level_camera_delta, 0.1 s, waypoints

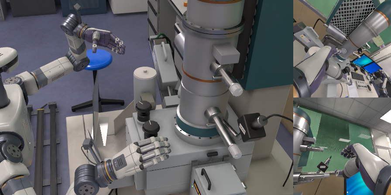R 37 700 728, 89 16 43, 33 -89 -33, 59, tips 15 10 124, 21 84 125, 4 84 125, -12 84 122, -27 86 109. L -146 659 1241, 35 23 -91, -92 -7 -37, 96, tips 15 12 123, 21 -106 124, 4 -106 125, -13 -107 122, -28 -104 102. Camera 1204, 0 58 81, 100 0 0

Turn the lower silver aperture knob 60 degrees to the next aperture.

R550530520489500486499t500500500i500500499m500500500r500501500 L500500500
